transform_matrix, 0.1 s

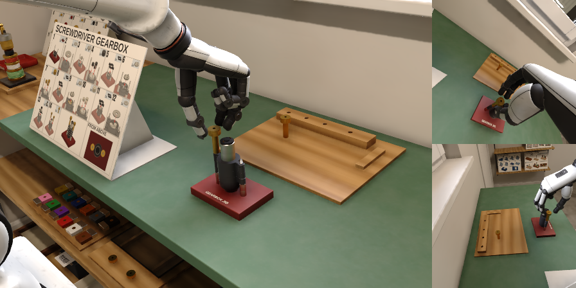R 524 -21 157, 0 0 -100, 100 -7 0, 33, tips 21 40 177, 34 94 178, 9 94 178, -14 57 94, -31 55 85. Base. Camera -20 -633 566, 58 65 -49, 71 -70 -8
matrix: 0.071 0.997 -0.002 0.524 0.997 -0.071 -0.003 -0.021 -0.003 -0.002 -1.000 0.157; gripper: 0.033; thumb: 0.021 0.040 0.177; index: 0.034 0.094 0.178; middle: 0.009 0.094 0.178; ring: -0.014 0.057 0.094; little: -0.031 0.055 0.085
base: 0.000 0.000 0.000

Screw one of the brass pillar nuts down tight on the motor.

matrix: -0.097 0.995 -0.001 0.524 0.995 0.097 0.006 -0.022 0.006 -0.001 -1.000 0.157; thumb: 0.020 0.040 0.177; index: 0.033 0.094 0.178; little: -0.030 0.055 0.084
